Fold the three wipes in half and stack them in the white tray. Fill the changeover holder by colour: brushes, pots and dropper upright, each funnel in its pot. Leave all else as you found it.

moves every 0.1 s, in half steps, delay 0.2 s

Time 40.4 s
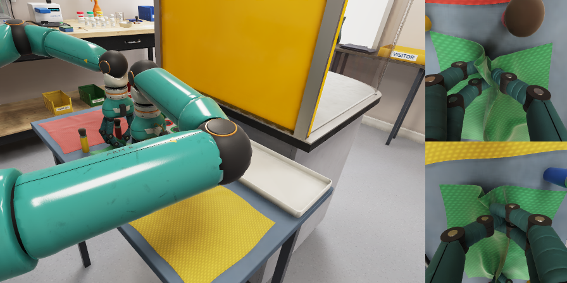C531 R472605394500600500427500432000t500502641i512500643m488501644e512552331 L443607428500600500579500561001t500502645i512477645m488491648e372542450

R501490502 L502480499500496500500
R501488502 L502480499500496500500
R503486500 L502478499500496500500
R503484500 L502478499500496500500
R503482500 L500478497500496500500
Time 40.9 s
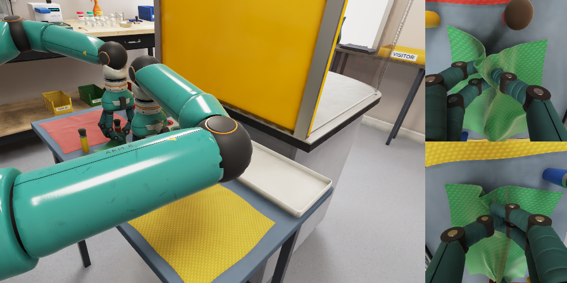C531 R473602395500600500427500432000t500502641i512500643m488501644e512551331 L443602428500600500578500563001t500502645i512477645m488491648e372540449

R503480500 L499476498500494500500
R504478502 L500476500500494500500
R503476503 L502476499500496500500
R501476502 L500478497500496500500
R501484502 L499486498
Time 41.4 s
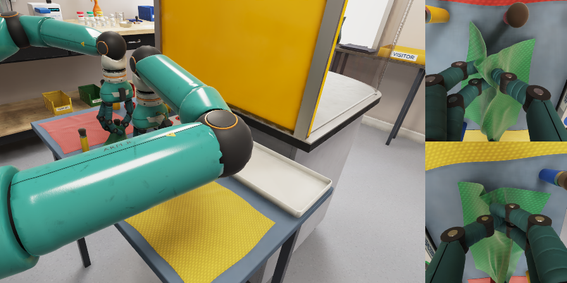C531 R474597395500600500427500432000t500502641i512500643m488501644e512549331 L443596428500600500575500566001t500502645i512477645m488491648e372538449

hold
L501500502
hold
hold
hold
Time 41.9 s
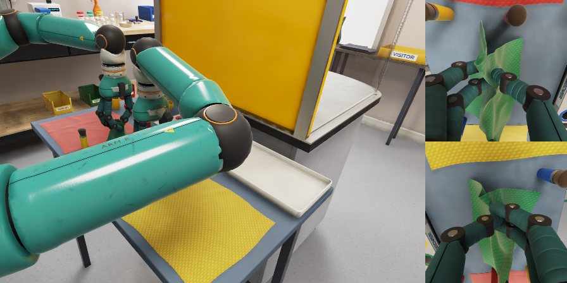C531 R474594395500600500427500432000t500502641i512500643m488501644e511547331 L443593427500600500574500568001t500502645i512477645m488491648e372536448

R500488500 L500488500
R503474500500498500500 L500476500500498500500
R503470500 L503472500
R506472501 L503472500500498500500
R508472501500498500500 L504474499500498500500
